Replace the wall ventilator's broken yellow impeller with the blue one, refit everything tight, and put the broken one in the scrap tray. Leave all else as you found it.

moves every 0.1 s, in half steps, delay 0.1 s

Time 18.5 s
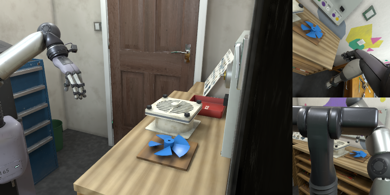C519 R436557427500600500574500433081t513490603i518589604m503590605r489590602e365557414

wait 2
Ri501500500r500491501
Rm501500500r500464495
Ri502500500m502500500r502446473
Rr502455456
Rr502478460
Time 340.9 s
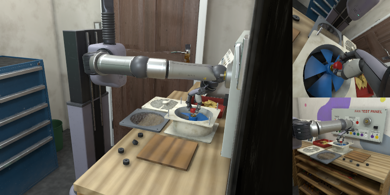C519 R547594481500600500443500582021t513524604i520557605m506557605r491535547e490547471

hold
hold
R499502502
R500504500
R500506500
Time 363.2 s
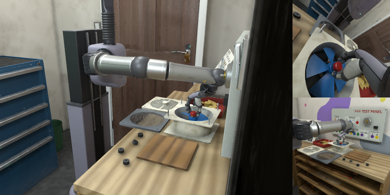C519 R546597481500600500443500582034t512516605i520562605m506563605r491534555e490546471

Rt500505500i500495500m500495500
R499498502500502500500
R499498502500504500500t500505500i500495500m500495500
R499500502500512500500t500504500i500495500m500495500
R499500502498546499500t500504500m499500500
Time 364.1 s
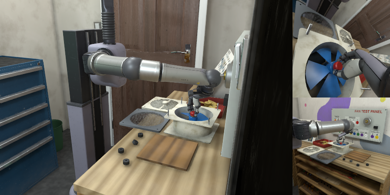C519 R546598481500600499492501600022t512523604i520557605m505558605r491534554e476544458

R499498502501624498500i499492498m500493498
R499498502502624499500r500500498
R499498502502622499500t502512497r500500498e432454477
R499496502502612499500r500500498
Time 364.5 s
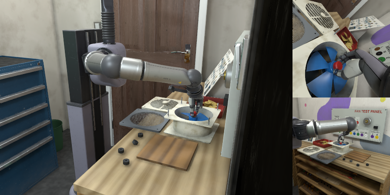C519 R546598481499600499563501577021t512524604i521557605m506557605r492534552e461538450

R501496502501600498500
R501496502501588498500r500500498
R501496504501582498500e511420534
R499498502502582501500
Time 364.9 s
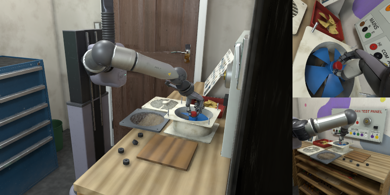C519 R546598481500600499596501527021t513523604i521556605m506557605r492534550e459524454

R499498502500586500500r500501498
R499498502501598498500
R502496501499612498500
R502496501499622498500e564488547
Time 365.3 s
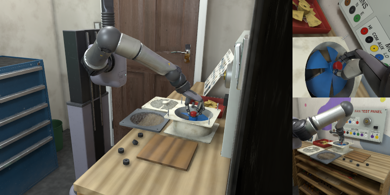C519 R546598481499600500596501472021t513523604i521556605m506557605r491535548e465517460

R502496501499626498500r500501499
R500496500501626498500
R500496500501626498500e575508565
R499498502498626499500
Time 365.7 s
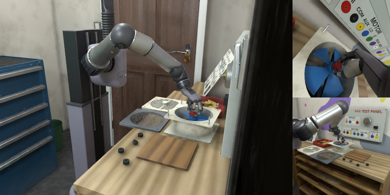C519 R546598481500600500550500413021t513523604i521556605m506556605r491536547e479516471

R499498502498624499500e569530559
R499496502498624499500
R498496501500616500500e551544541
R497496503500582500500
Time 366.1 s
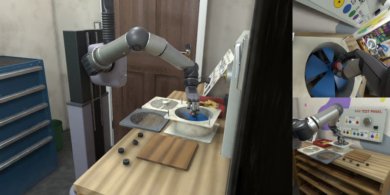C519 R547598481500600500474500403021t512523604i521556605m506556605r491536547e490522480

hold
hold
hold
hold
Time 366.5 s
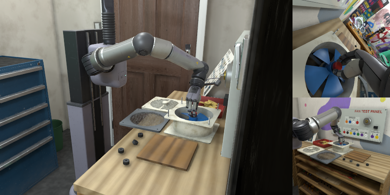C519 R547598481500600500450500413021t513523604i521556605m506556605r491536547e492525482

R498498501500490500500t501507498i499497499m500497499
R498498501500476500500t499500500i500499500m500499500
R499498502500442500500t500498500i500501500m500502500e477478479
R499496502500408500500t499497500i500503500m500503500
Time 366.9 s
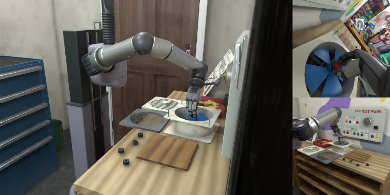C519 R546598481500600500458500409023t513522604i521557605m506557605r491536547e490523481

R499496502500386500500t499497500i500504500m500504500e446462454
R498498501500378500500t500495500i500505500m500505500r500499502
R498498501500378500500i500503500m500503500r500499504e430476439
R499498504500378500500t500498500r500498505
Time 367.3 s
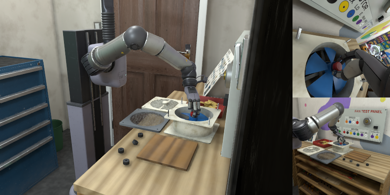C519 R547598481500600500526500403032t513517605i521561605m506562605r492535547e480517472

R499498504500378500500i499501500r500499505
R499500504500378500500r500499505e422508437
R497500503500378500500
R498498501500382500500
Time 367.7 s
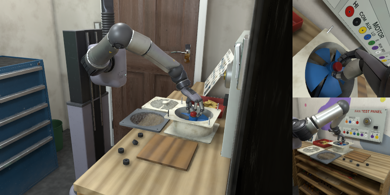C519 R546598481499600500585501448034t513516605i520563605m506562605r492533554e467517461

R499498502500394500500e455518467
R501496502501408498500
R504496501501418498500
R502498501501424498500
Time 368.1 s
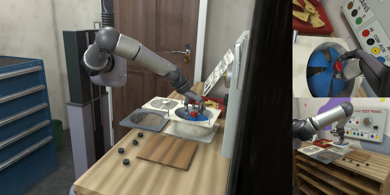C519 R546598481499600500600501509034t513516605i520563605m506562605r492533555e460521455

R500500500499420498500
R499500502498410499500
R499498502500396500500
R499498504500386500500
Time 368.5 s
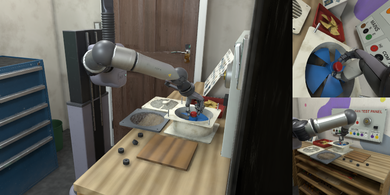C519 R546598481499600499582501557034t513516605i520563605m506562605r492533555e460535451

R499498504502380499500e563556520
R501498504502376499500
R501498504500376500500
R499498504500376500500
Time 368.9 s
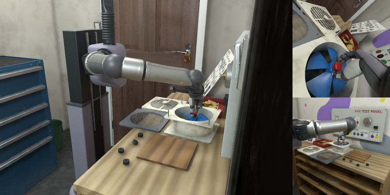C519 R546598481500600500523500597034t513516605i520563605m506562605r492533555e474543456

R497498503500376500500
R498498501500382500500
R499498502500418500500
R499496502
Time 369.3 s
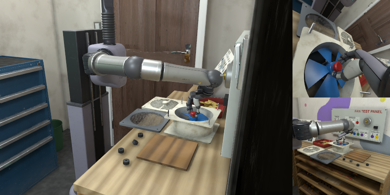C519 R547598481500600501451500587034t513516605i520563605m506562605r492533555e489546470

hold
hold
hold
hold
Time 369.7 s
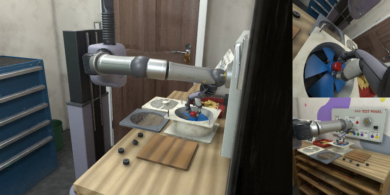C519 R547598481500600500443500582034t513516605i520563605m506562605r492533555e490546471

hold
R498500501
hold
hold
R499500504
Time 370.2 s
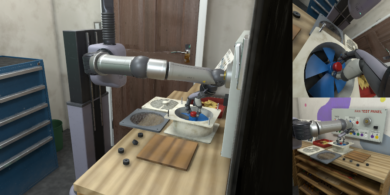C519 R546598481500600500443500582034t513516605i520563605m506562605r492533555e490546471

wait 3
Rt500505500i500496500m500495500
R499498502498502499500
Rt500505500i500496500m500495500
R499498502500510500500t500499500i500496500m500495500
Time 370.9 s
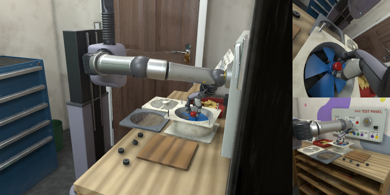C519 R546598481500600500443500582027t513519605i520559605m506558605r492533555e490545471

R499498502500546500500t500499500i500496500e469504462
R498498501500586500500i500496500
R496498499500614500500t500505499i500500499
R498498501501624498500t501511498i500498499m499496498r500501499
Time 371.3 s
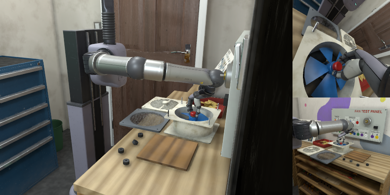C519 R546598481500600499473501596025t513518605i520555605m506556606r492533555e481545461

R499498502501628498500t501516496i499496499m499493497r500500497
R499496502501628498500i499495499m499492497
R499496502502626499500i499494499m500492497r500500498e415464462
R499496504502620499500m500491497r500500498
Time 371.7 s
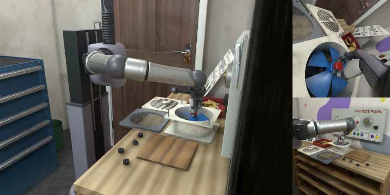C519 R546598481499600498549502587021t512522604i520556605m505556606r492533552e464539451

R499496504503610497500r500500498
R499496504501598496500r500500498
R499496504501586498500e500416529
R499496502502578499500r500501498
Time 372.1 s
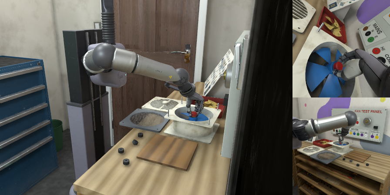C519 R546598481500600499592500538021t512522604i520555605m505556606r492534550e459526453

R499496502502576501500
R498498501502578501500
R499498502500594500500r500501498
R499496502498610499500
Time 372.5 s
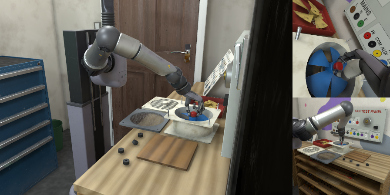C519 R546598481499600500600501492021t512522604i520555605m505556606r492535548e463515460

R501496502499622498500e560488546
R501496502499626498500
R499496502499628498500
R499496502498626499500e575510565
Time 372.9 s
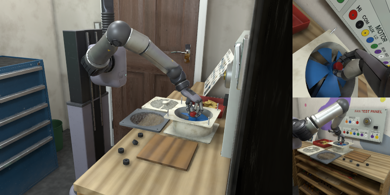C519 R546598481500600500568500427021t512522604i520555605m505556606r492535547e475514470

R499496502500626500500
R499496502500626500500
R499496504500626500500e561540550
R499496504500620500500
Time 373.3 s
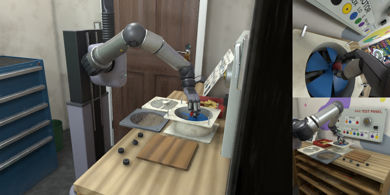C519 R546598481500600500496500400021t512522604i520555605m505556606r492535547e488518480

R499496504500586500500
hold
R496496505t504513497i499494498r500501500
R497496503498502499500
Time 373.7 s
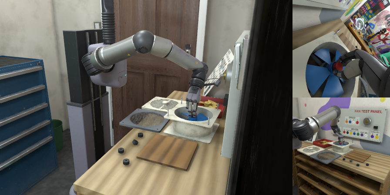C519 R547598481500600500450500413021t511522604i520555605m505556606r492535547e492523484

hold
R499496502500500500500
hold
hold
hold
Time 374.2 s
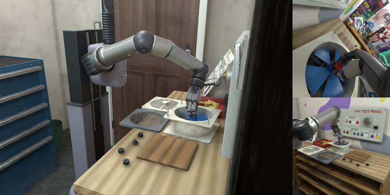C519 R546598481500600500450500413021t512522604i520555605m505556606r491536547e492523484

hold
hold
R499494504
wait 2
Rt502510497i499495498m500493497
R499492504500502500500t501504499i500498499m500497499
R499488504t500499500i500501500m500501500
R499482504498500499500t500498500i500502500m500502500
R497474503t500497500i500503500m500503500
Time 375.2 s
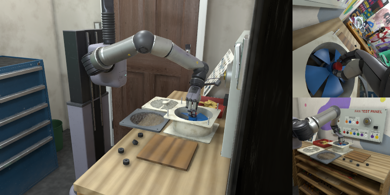C519 R547597481500600500450500414025t512521604i520557605m506558606r491536547e492522484

R498470501500492500500t500496500i500504500m500503499
R498464501500462500500t500493500i500507500m500508499r500499503e476472483
R500460500500428500500m500506499r500498505e456456471
R498456501500402500500i500505500r500498506e442450461
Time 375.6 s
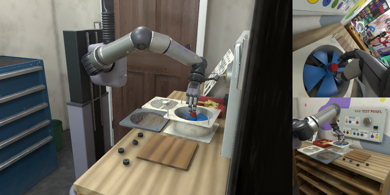C519 R547591481500600500468500405037t512515604i520563605m506565605r492535549e488517482

R498456501500394500500r500499505e431450456
R497458503500392500500t501499500r500499504e425460448
R499460502500392500500e422472443
R499462502500392500500e420486438
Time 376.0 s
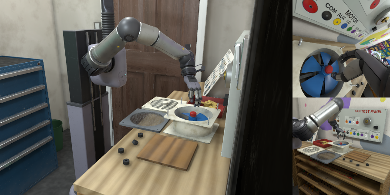C519 R546584481500600500534500406040t513513604i520566605m506566605r492534555e475510473

R499466502500392500500e418500436
R499474504500392500500e422516437
R499482502498398499500e431528441
R499490502498428499500
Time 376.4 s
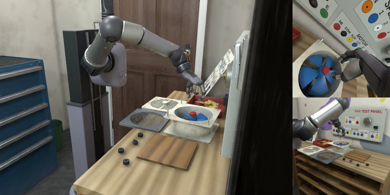C519 R546579481500600500585500447040t513513604i520566605m506566605r492533555e461511462

hold
hold
hold
hold
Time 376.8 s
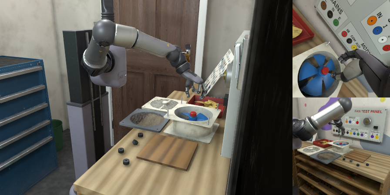C519 R546578481500600500592500461040t513513604i520566605m506566605r492533555e459513460

hold
hold
R499500502
R499502502
hold
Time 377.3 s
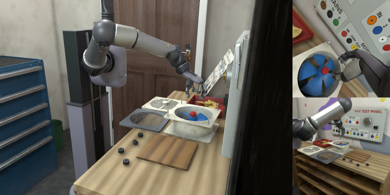C519 R546579481500600500592500461040t513513604i520566605m506566605r492533555e459513460

hold
hold
hold
B497505496
B492515490
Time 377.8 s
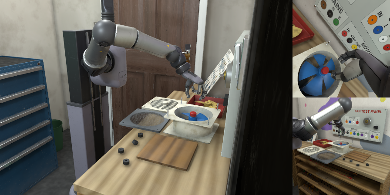C519 R546579481500600500592500461040t513513604i520566605m506566605r492533555e458513460

B486525483
B481535476
B476543470
B473549466
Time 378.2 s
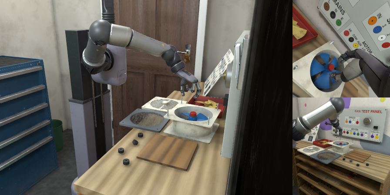C519 R539579490500600500589500454040t513513604i520566605m506566605r492533555e451513475

B471553463
B470557461
B469557461
R501498502 B470556462
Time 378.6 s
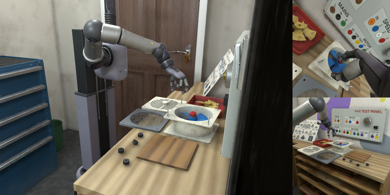C519 R529579507500600500583500444040t513513604i520566605m506566605r492533555e439513502

B472552464
B475547468
B479539473
B483531478
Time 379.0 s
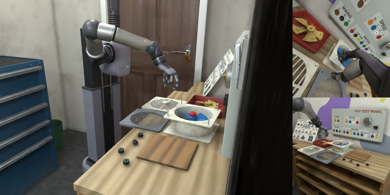C519 R523579522500600499577500436040t513513604i520566605m506566605r492533555e433513525

B488522484
B493511492
hold
hold
